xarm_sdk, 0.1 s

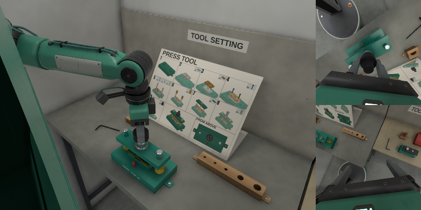R 453 -154 300, 29 31 -91, 73 -69 0, 110. L 367 313 143, 1 0 -100, 46 89 1, 47. Base. Camera 150 -91 555, 47 68 -56, 82 -57 0
right.set_servo_cartesian([452.6, -153.6, 299.7, 179.8, -25.0, 46.7])
right.set_gripper_position(850)
left.set_servo_cartesian([367.5, 313.5, 143.4, 179.7, 0.6, 152.4])
left.set_gripper_position(360)
base.move(0.0, 0.0, 0.0)

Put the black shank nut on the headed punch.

right.set_servo_cartesian([452.6, -153.6, 299.6, 179.9, -25.0, 46.7])
left.set_servo_cartesian([366.8, 311.4, 138.4, 179.2, 0.6, 152.4])
left.set_gripper_position(245)
base.move(0.0, 0.1, 0.0)
